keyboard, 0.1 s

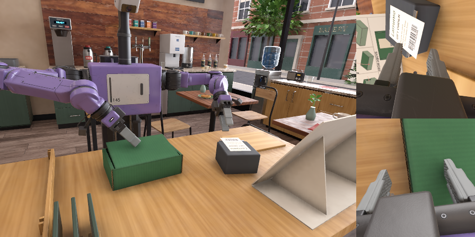R -148 305 675, 63 75 19, 47 -17 -87, 84. L 214 286 804, 10 64 -76, -8 77 64, 40. Base. Camera 401, 2 31 95, 100 -5 0

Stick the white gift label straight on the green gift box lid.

R> f3 i1 j1
